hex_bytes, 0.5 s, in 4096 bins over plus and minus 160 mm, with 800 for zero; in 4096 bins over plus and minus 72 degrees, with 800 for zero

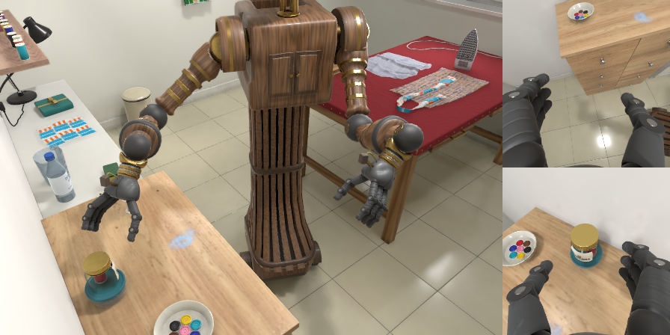R -393 732 712, -25 63 -73, -95 -2 31, 107, tips 0 -63 145, 23 62 147, 0 61 146, -23 61 147. L 253 719 769, -63 68 -39, -35 20 92, 111, tips 0 65 145, 23 -64 147, 0 -63 147, -23 -64 147. Camera 895, -2 60 80, 100 3 0

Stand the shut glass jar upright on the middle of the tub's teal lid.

8007FE7FE8018007FF26D8008008008008008008008008008008008007FD80C7FF8018007FF1DC800800800800800800800800800800800800
